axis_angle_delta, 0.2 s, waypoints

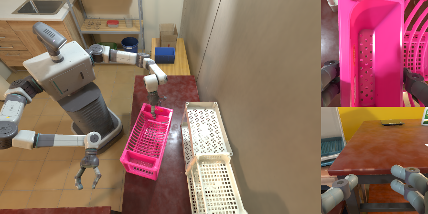R 775 -302 255, 69 -67 -26, -69 -72 1, 46, tips 0 -32 145, 12 31 147, -12 31 147. L 717 263 258, 33 -10 -94, 42 -88 24, 63, tips 0 42 145, 12 -38 147, -12 -37 147. Camera 1124 -161 1138, -39 44 -81, 72 69 3

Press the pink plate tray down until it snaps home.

right position: 0.0 0.0 0.0; thumb: 0.0 0.0 0.0; index: 0.0 0.0 0.0; middle: 0.0 0.0 0.0
left position: 0.0 0.0 0.0; gripper: 6.5; thumb: 0.0 -0.1 0.0; index: 0.0 -0.3 0.0; middle: 0.0 -0.3 0.0
